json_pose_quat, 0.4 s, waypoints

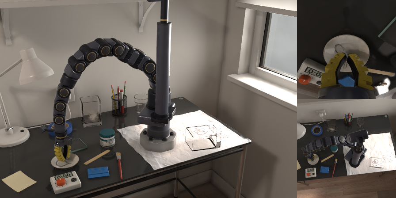R 308 290 42, -1 -1 -100, -22 -98 1, 2. Camera -351 1251 766, 28 -88 -39, -95 -31 1
{"arm": {"position": [0.308, 0.290, 0.042], "rotation": [0.003, 0.994, -0.109, -0.003], "gripper": 0.002}}

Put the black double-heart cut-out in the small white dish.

{"arm": {"position": [0.307, 0.291, 0.027], "rotation": [0.004, 0.994, -0.109, -0.005], "gripper": 0.004}}
